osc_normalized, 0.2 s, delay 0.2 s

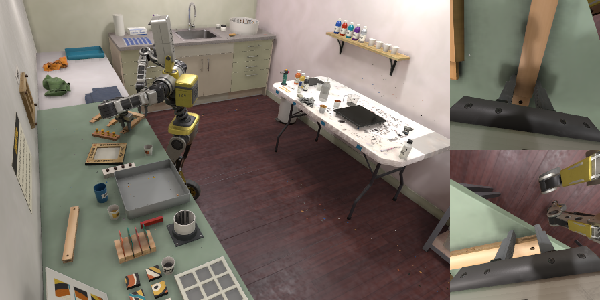R 283 -62 16, 0 0 -100, -99 13 0, 40. L 301 163 15, -2 -14 -99, -99 14 0, 35. Base. Camera -621 1812 1097, 12 -82 -56, -98 -19 6

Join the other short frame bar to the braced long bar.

[0.005, 0.013, 0.000, 0.000, 0.000, -0.014, 0.27, 0.001, -0.019, 0.000, -0.005, 0.002, 0.012, 0.55, 0.000, 0.000, 0.000]
